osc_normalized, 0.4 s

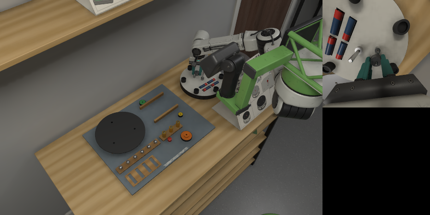R 928 -92 44, 0 0 -100, 68 73 0, 29. Base. Camera 53 665 1120, 55 -32 -77, -52 -85 -1

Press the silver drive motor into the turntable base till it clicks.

[0.002, 0.005, -0.011, 0.000, 0.000, 0.000, 0.07, 0.000, 0.000, 0.000]
